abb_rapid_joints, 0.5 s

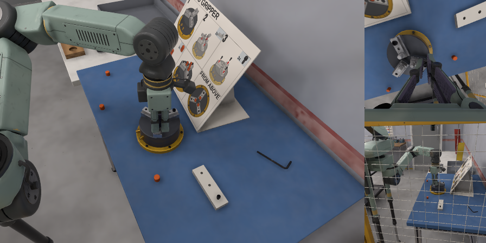R joints -78 113 69 122 60 95 -29, 583 60 102, 0 0 -100, -36 -93 0, 8. Torso joints 593. Camera 419 -334 601, 33 57 -75, 88 -47 4
MoveAbsJ [-77.5,112.9,69.0,121.8,59.7,94.6,-28.9], vmax, fine, tool0;
g_MoveTo 7.8;
Set_torso [593.1];

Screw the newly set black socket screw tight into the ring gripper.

MoveAbsJ [-75.4,107.3,66.2,122.4,62.4,99.5,-3.4], vmax, fine, tool0;
g_MoveTo 0.0;
